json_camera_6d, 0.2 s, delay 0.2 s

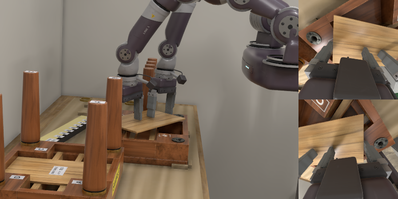R 38 46 1747, -11 98 16, 62 -6 78, 94. L -70 66 1618, -1 96 29, 63 -22 75, 94. Base. Camera 1391, 6 -97 -22
{"right": {"position": [0.038, 0.046, 1.747], "rotation": [-0.778, -0.181, 0.602, 0.619, -0.056, 0.783], "gripper": 0.094}, "left": {"position": [-0.070, 0.066, 1.618], "rotation": [-0.778, -0.193, 0.597, 0.628, -0.220, 0.747], "gripper": 0.094}, "base": [0.000, 0.000, 0.000]}

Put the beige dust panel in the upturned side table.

{"right": {"position": [0.031, 0.057, 1.746], "rotation": [-0.783, -0.192, 0.592, 0.610, -0.044, 0.791], "gripper": 0.094}, "left": {"position": [-0.068, 0.080, 1.621], "rotation": [-0.789, -0.189, 0.584, 0.614, -0.242, 0.751], "gripper": 0.093}, "base": [0.000, 0.000, 0.000]}
